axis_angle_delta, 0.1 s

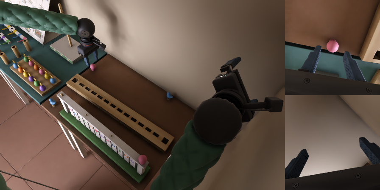R 706 -355 498, 95 -1 -32, -21 -77 -61, 110. L 746 336 74, 0 0 -100, -100 0 0, 48. Camera 257 -351 919, 47 33 -82, 63 -78 5

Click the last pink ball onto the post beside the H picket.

right position: -0.1 0.1 0.1; rotation: 0.20 -0.87 0.46 0.1
left position: 0.0 0.1 -3.0
